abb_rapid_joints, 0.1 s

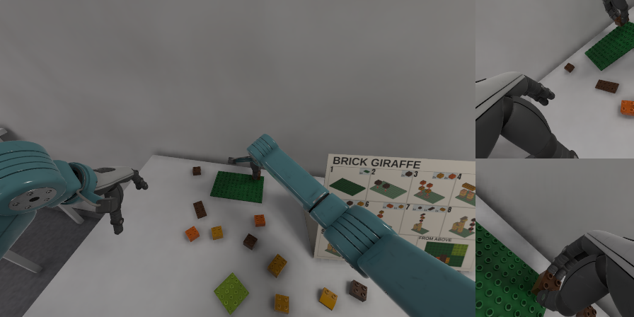R joints 59 -2 -45 56 7 -71 48, 649 -47 58, 0 1 -100, 99 -13 0, 26, tips 15 27 124, 20 67 125, 5 68 125. L joints 32 47 -15 144 44 -109 48, 394 256 204, -4 0 -100, -100 0 4, 96, tips 15 12 123, 21 -106 124, 4 -106 125. Torso joints 311. Base. Head 2 42. Camera 151 3 573, 74 3 -67, 4 -100 0
T_ROB_R: MoveAbsJ [59.1,-2.1,-45.3,55.9,6.8,-71.2,48.3], vmax, fine, tool0;
T_ROB_R: g_MoveTo 25.5;
T_ROB_R: Set_thumb [15.1,26.7,123.7];
T_ROB_R: Set_index [20.1,66.8,125.3];
T_ROB_R: Set_middle [4.6,67.7,125.0];
T_ROB_L: MoveAbsJ [32.0,47.4,-15.2,143.9,44.0,-109.2,47.7], vmax, fine, tool0;
T_ROB_L: g_MoveTo 96.0;
T_ROB_L: Set_thumb [15.2,12.0,123.1];
T_ROB_L: Set_index [21.2,-105.7,124.2];
T_ROB_L: Set_middle [4.1,-106.2,125.3];
Set_torso [310.9];
Set_base [0.0,0.0,0.0];
Set_head [2.0,41.9];

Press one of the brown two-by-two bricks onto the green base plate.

T_ROB_R: MoveAbsJ [59.3,-2.4,-46.6,53.8,6.9,-69.7,49.8], vmax, fine, tool0;
T_ROB_R: g_MoveTo 11.1;
T_ROB_R: Set_thumb [18.2,57.3,111.9];
T_ROB_R: Set_index [19.8,45.5,118.1];
T_ROB_R: Set_middle [4.5,58.2,121.4];
Set_head [2.1,41.9];
